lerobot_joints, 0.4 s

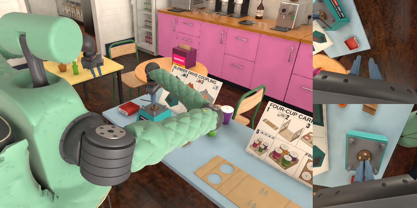R joints 74 5 -80 82 -108 95 146, 776 217 177, 1 0 -100, -95 -30 -1, 4. L joints 126 85 -119 135 -100 87 -83, 568 454 361, 28 12 -95, -72 68 -13, 24. Torso joints 712. Base. Camera -211 -656 946, 65 56 -51, 65 -76 -1
{"right_j1.pos": 73.6, "right_j2.pos": 5.4, "right_j3.pos": -79.9, "right_j4.pos": 81.5, "right_j5.pos": -108.2, "right_j6.pos": 95.1, "right_j7.pos": 146.1, "right_grip.pos": 4, "left_j1.pos": 125.9, "left_j2.pos": 84.7, "left_j3.pos": -118.5, "left_j4.pos": 134.7, "left_j5.pos": -99.8, "left_j6.pos": 87.5, "left_j7.pos": -82.8, "left_grip.pos": 22, "t1.pos": 711.6, "forward.pos": 0.0, "left.pos": 0.0, "turn_left.pos": 0.0}

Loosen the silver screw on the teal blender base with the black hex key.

{"right_j1.pos": 75.9, "right_j2.pos": 6.1, "right_j3.pos": -83.3, "right_j4.pos": 81.8, "right_j5.pos": -105.0, "right_j6.pos": 92.5, "right_j7.pos": 104.6, "right_grip.pos": 0, "left_j1.pos": 125.9, "left_j2.pos": 84.6, "left_j3.pos": -118.5, "left_j4.pos": 134.6, "left_j5.pos": -99.8, "left_j6.pos": 87.4, "left_j7.pos": -82.9, "left_grip.pos": 22, "t1.pos": 711.4, "forward.pos": 0.0, "left.pos": 0.0, "turn_left.pos": 0.0}
